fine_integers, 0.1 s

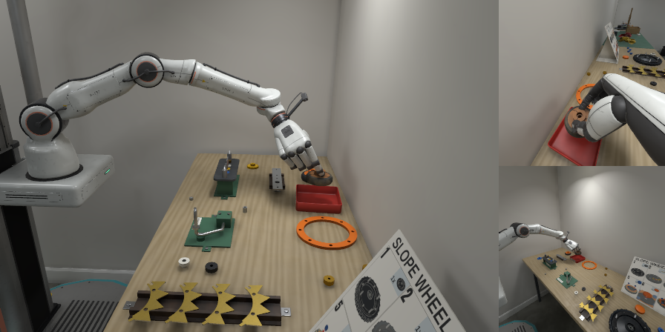R 935 51 952, 58 3 -82, 6 -100 0, 15, tips 21 42 176, 21 92 177, 9 64 89, -14 61 79, -31 59 72. Base. Camera 744 -1102 1403, -3 93 -36, 100 4 1
93458,5074,95204,-29766,-872,-9483,1523,2149,4162,17588,2134,9220,17708,933,6409,8889,-1409,6133,7933,-3114,5948,7225,0,0,0

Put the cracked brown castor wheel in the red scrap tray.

93503,5643,93440,-29768,-873,-9478,23,2263,6574,16878,2512,6821,16919,930,6421,8856,-1423,6150,7864,-3048,5949,7253,-10,18,1
